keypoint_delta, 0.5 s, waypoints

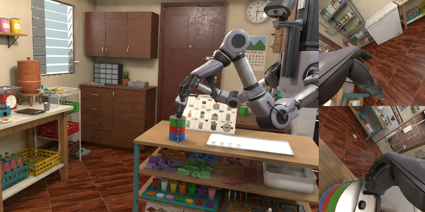R 147 389 1842, -27 96 5, -17 0 -98, 31, tips 15 24 124, 23 70 125, 5 69 125, -11 40 65, -27 38 59. L 144 143 972, 0 100 0, 100 0 1, 96, tips 15 12 123, 26 -105 124, 5 -106 125, -16 -106 122, -40 -102 103. Base. Camera 1357, 1 18 98, 100 -4 0

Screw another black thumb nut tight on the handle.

R500500501499500488504501509t500508500i500497500m500496500r500500500l500500500 L500500500 B500500500
